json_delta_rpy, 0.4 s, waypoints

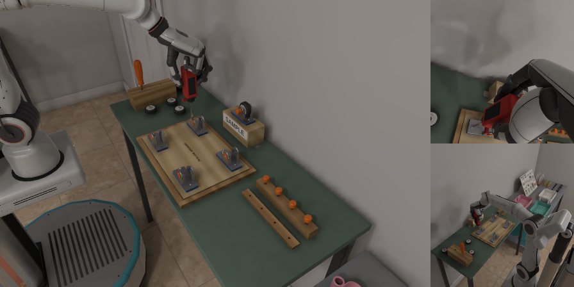R 603 -157 199, -2 -1 -100, 95 -32 -1, 36, tips 14 36 176, 33 90 177, 10 96 178, -15 61 80, -31 59 72. Base. Camera 202 -1008 665, 39 68 -62, 85 -52 -3

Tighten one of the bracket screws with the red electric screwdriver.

{"arm": {"position": {"x": -0.9, "y": -0.6, "z": 0.7}, "rotation": {"roll": 0.1, "pitch": 0.3, "yaw": -1.2}, "grip": 0.15, "thumb": {"thumb_x": 22.2, "thumb_y": 33.0, "thumb_z": -9.1}, "index": {"index_x": -1.6, "index_y": -8.7, "index_z": -2.2}, "middle": {"middle_x": -1.9, "middle_y": -18.3, "middle_z": -6.1}, "ring": {"ring_x": -0.3, "ring_y": 0.4, "ring_z": -0.6}, "little": {"little_x": 1.0, "little_y": -0.6, "little_z": 0.5}}, "base": {"forward": 0.2, "left": 0.2, "turn_left": 0.0}}
